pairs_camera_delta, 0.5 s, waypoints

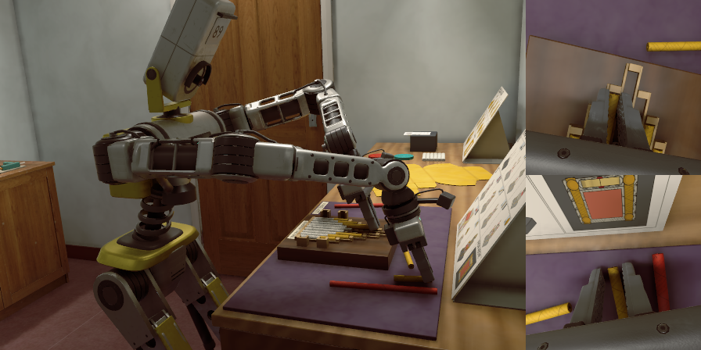R 319 189 975, 39 91 14, -22 24 -95, 21. L 259 113 1170, 39 92 8, -38 24 -90, 11. Base. Camera 457, -6 -97 -23

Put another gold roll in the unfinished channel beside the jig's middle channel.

R: position x=+2 y=+3 z=+0 rotation rx=-0.1 ry=+0.1 rz=-0.1 grip=-12 | L: position x=+0 y=+2 z=+0 rotation rx=+0.0 ry=-0.2 rz=+0.7 grip=+15 | base forward=+0 left=+0 turn_left=+0.0
